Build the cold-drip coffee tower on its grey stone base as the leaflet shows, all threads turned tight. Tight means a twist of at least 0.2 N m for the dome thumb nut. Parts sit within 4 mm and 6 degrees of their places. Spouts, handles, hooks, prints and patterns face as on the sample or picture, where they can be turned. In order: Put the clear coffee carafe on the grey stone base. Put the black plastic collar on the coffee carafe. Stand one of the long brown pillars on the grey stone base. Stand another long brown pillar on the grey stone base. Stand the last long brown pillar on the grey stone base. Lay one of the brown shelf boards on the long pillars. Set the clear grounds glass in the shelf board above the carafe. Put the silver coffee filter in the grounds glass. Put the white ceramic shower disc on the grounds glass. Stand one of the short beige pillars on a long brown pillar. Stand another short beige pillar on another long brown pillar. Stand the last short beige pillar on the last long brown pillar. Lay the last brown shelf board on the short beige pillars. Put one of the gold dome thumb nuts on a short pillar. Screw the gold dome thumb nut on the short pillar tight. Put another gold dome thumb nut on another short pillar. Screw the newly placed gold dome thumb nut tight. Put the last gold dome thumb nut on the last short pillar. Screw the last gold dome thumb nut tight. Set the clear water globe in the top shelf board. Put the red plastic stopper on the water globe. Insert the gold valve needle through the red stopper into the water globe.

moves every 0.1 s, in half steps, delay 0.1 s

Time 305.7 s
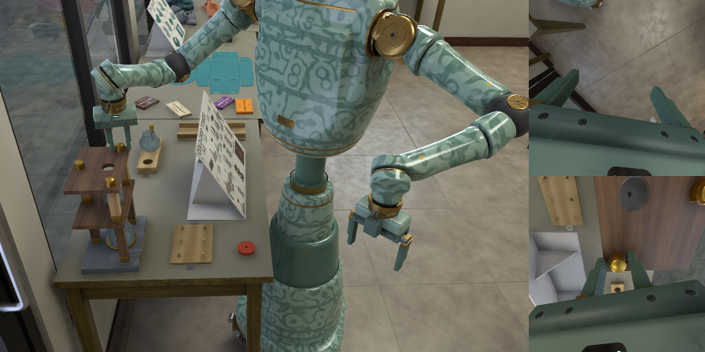C535 R404689548500600501403500474024e438652609 L566693448500600499574500432110e631617474

hold
R500500500
R500504500
R500508500500508500500
R502510501500546500500
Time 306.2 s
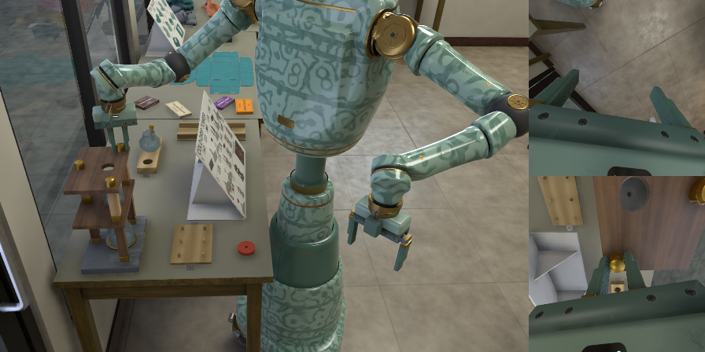C535 R404689548500600501403500475024e438652609 L567693448500600499574500432110e631617474

R502510501500586500500e504506500
R502510501500606500500e504506500
R502510501500610500500e503504502
R502510501500610500500e501502503
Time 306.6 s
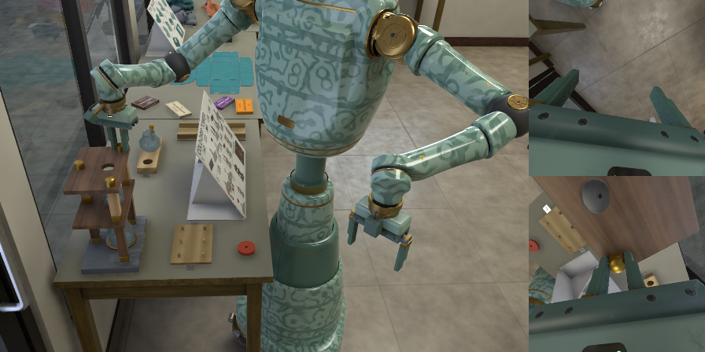C535 R404689548500600500407499537024e438652609 L567693449500600499574500432110e631617474

R502510501500610500500e501502503
R502510501500612500500e501500503
R502510501501612498500e501500503
R503510502501610498500e499500502
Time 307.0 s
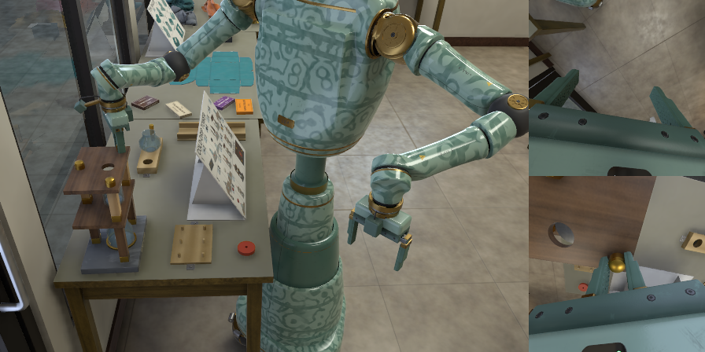C535 R404689548499600500464500593024e437651610 L567693449500600499574500432110e631617474

R504510500501610498500e501500503
R504510500501610498500e499500502
R503510499501610498500e499500502
R503508499501612498500e499500502
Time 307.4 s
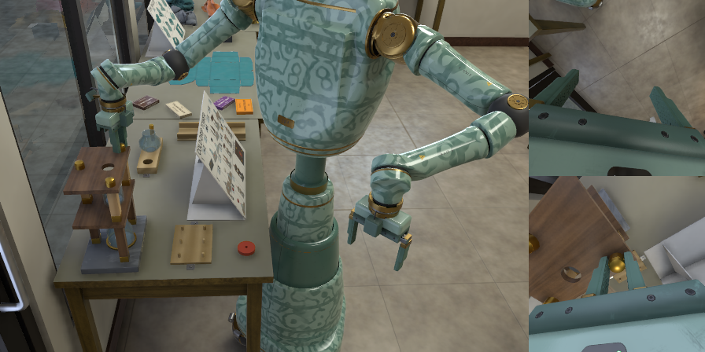C535 R404689548499600500552500585024e436651610 L567693449500600499574500432110e631618474

R503508499499612497500e502500501
R503508499499610497500e501500503
R504508498500610500500e499498502
R504508498500610500500e499498502
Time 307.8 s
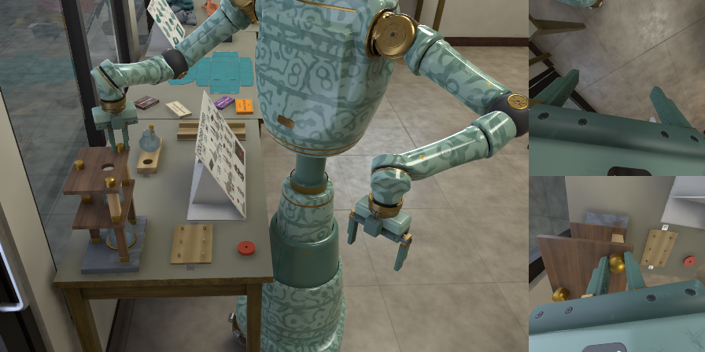C535 R404689548499600500598501519024e436650611 L567693449500600499574500432110e631617474

R501508498499612497500e499500502
R501508498499612497500e499500502
R503508499500610500500e499500502
R503508499500610500500e501500503
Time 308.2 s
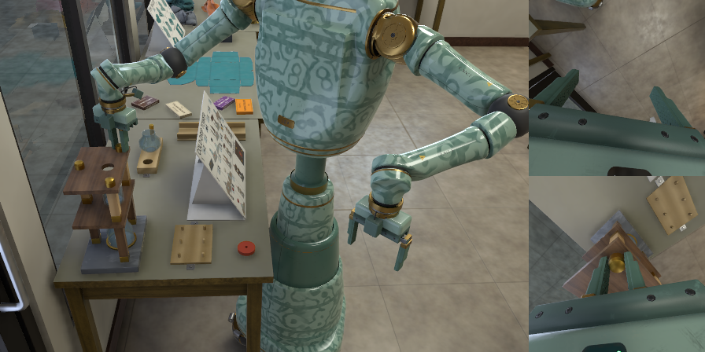C535 R404689548499600501581501441024e435649611 L567693449500600499574500433110e631617474

R501508498498610499500
R501508498498612499500
R501508498498612499500
R501508498498610499500e501502503
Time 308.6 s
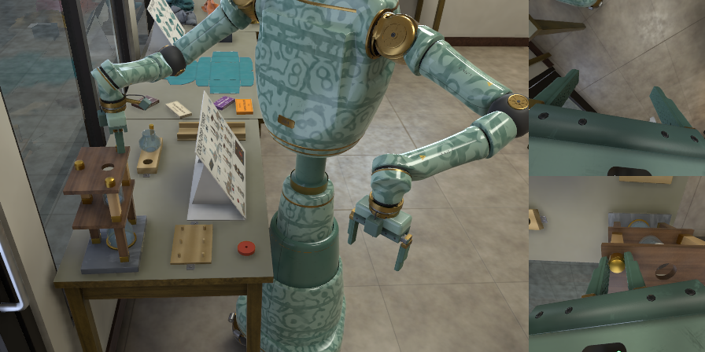C535 R404689548499600501511501401024e434647612 L567693449500600499574500433110e631617474

R500508500498610499500e502504501
R502508501498610499500e501500503
R502506501500604500500e500498504
R502504501500566500500
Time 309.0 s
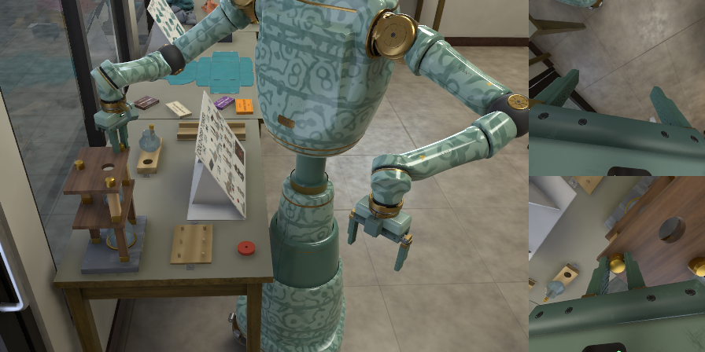C535 R404689548499600501444500417024e434647612 L567693448500600499574500433110e631617474

R502500501
R502498501
hold
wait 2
R502498501500494500510
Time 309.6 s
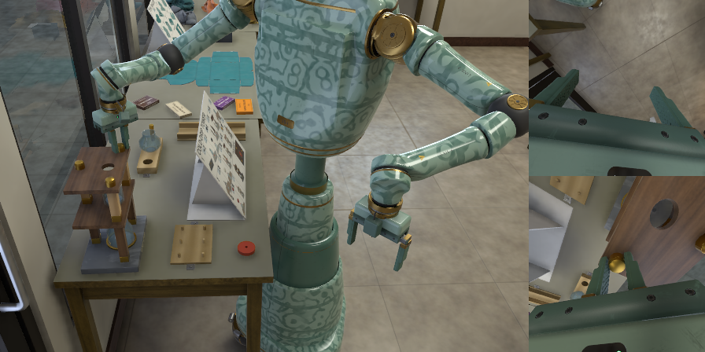C535 R404689548499600501429500429024e433647613 L566693448500600499574500433110e631617474

R502498501500480500500
R500498500501444498500
R500500500501410498500
R500500500500396500500e507508497
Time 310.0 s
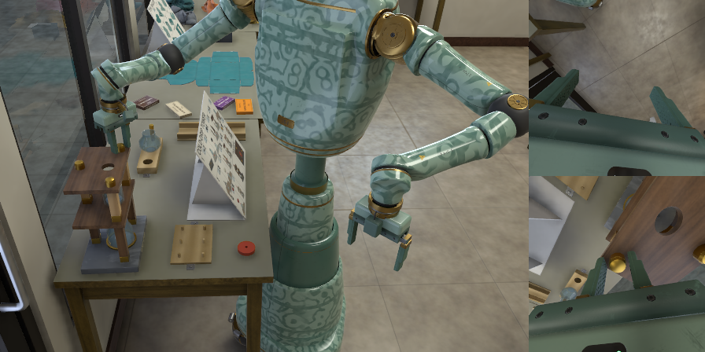C535 R404689548500600501445500416034e433647612 L566693448500600499574500432110e631617474

R500500500498392499500
R502500501500392500500
R500498500500392500500e506508494
R499500502500392500500
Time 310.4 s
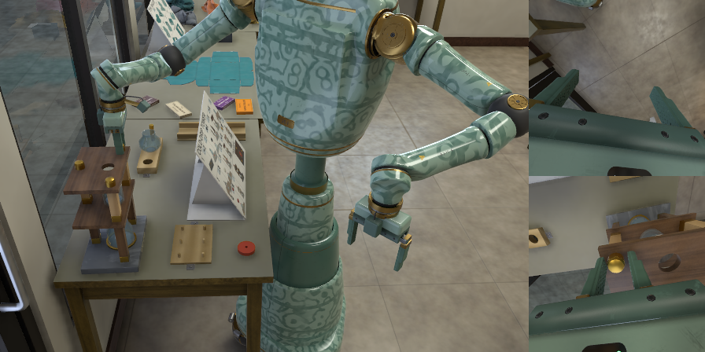C535 R404689548499600500532500405034e435648612 L566693448500600499574500433110e631617474

R500500500500392500500
R500500500502392501500e506504494
R502500501502392501500
R502500501501392498500
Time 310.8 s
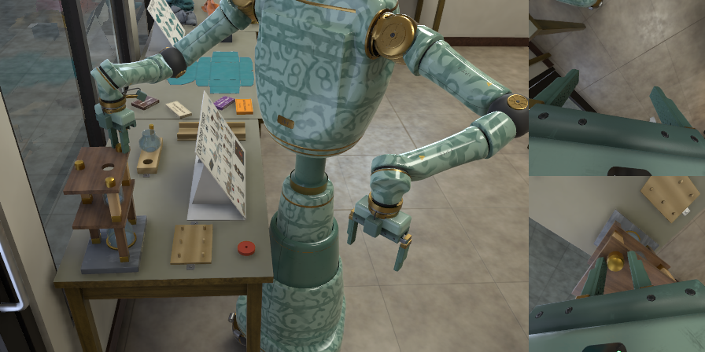C535 R404689548500600500591501458034e436649611 L566692448500600499574500433110e631617474

R499498502500392500500e505508496
R499498502500392500500
R502500501500392500500
R500500500500392500500e506504494
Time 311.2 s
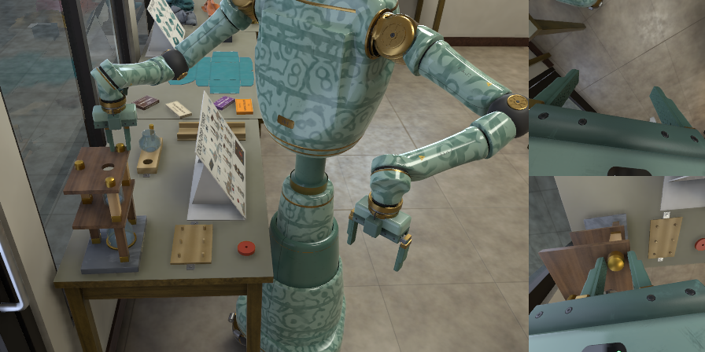C535 R404689548500600500593500537034e436650610 L566693448500600499574500432110e631617474

R500500500500392500500
R500500500500394500500
R500500500500394500500e505506496
R500498500500392500500
